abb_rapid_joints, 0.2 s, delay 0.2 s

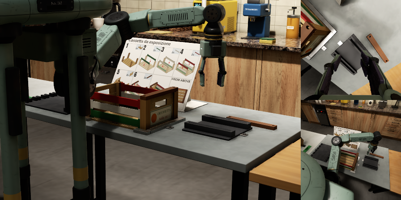R joints -22 113 81 92 66 98 -122, 677 -236 160, 0 1 -100, 75 -66 -1, 56. Torso joints 590. Base. Camera -871 -1167 522, 77 60 -24, 62 -79 1
MoveAbsJ [-22.4,113.0,81.2,92.2,66.5,97.6,-122.0], vmax, fine, tool0;
g_MoveTo 56.1;
Set_torso [590.4];
Set_base [0.0,0.0,0.0];

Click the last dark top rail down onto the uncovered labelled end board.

MoveAbsJ [-11.5,113.8,87.7,77.0,67.6,97.3,-133.2], vmax, fine, tool0;
